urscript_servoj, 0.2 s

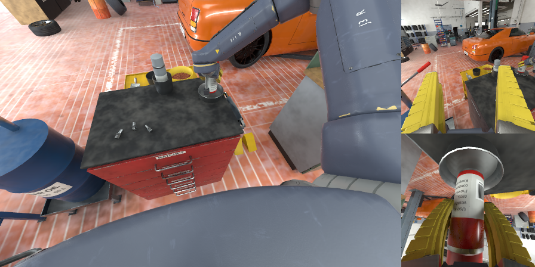R joints 116 22 -138 106 -144 78 -78, 709 -232 119, 61 -35 -71, 49 87 0, 60. L joints 4 60 60 125 -109 85 -23, 420 532 445, 93 -37 -7, -37 -93 3, 110. Camera 90 -17 538, 55 -14 -83, -24 -97 0
servoj([2.0273, 0.3852, -2.4077, 1.8468, -2.5091, 1.3659, -1.3629]) # right
rq_move(117) # right
servoj([0.0678, 1.0464, 1.0418, 2.1803, -1.9082, 1.4861, -0.4009]) # left
rq_move(0) # left

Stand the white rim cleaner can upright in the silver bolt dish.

servoj([1.9954, 0.3799, -2.4148, 1.8438, -2.5431, 1.3646, -1.3318]) # right
rq_move(151) # right
servoj([0.0677, 1.0461, 1.0428, 2.1804, -1.9078, 1.4867, -0.4014]) # left
